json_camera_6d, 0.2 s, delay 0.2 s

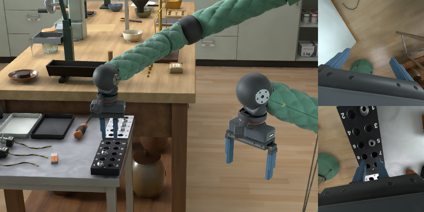R -169 99 1638, 1 92 39, -100 -2 7, 29. L 232 155 1236, 1 92 39, -73 -26 64, 110. Camera 797, -1 -92 -39
{"right": {"position": [-0.169, 0.099, 1.638], "rotation": [-0.068, 0.388, -0.919, -0.998, -0.016, 0.067], "gripper": 0.029}, "left": {"position": [0.232, 0.155, 1.236], "rotation": [-0.686, 0.286, -0.669, -0.727, -0.259, 0.636], "gripper": 0.110}}

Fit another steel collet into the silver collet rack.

{"right": {"position": [-0.185, 0.136, 1.555], "rotation": [-0.068, 0.388, -0.919, -0.998, -0.021, 0.065], "gripper": 0.029}, "left": {"position": [0.232, 0.156, 1.236], "rotation": [-0.687, 0.286, -0.668, -0.727, -0.259, 0.636], "gripper": 0.110}}
